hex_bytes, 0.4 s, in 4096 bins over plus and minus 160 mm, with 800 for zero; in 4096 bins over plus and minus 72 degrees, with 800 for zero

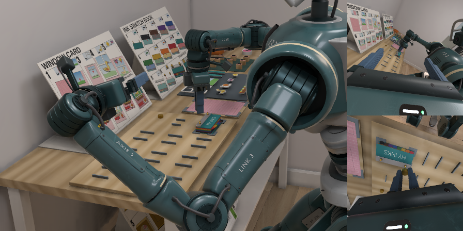R 53 564 1453, 0 100 0, 13 0 -99, 17. L -131 340 1027, 31 7 95, 90 -33 -27, 110. Base. Camera 652, -2 37 93, 100 5 0

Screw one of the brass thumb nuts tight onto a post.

80280E8D3800800800ED1800800800800800800000800800800
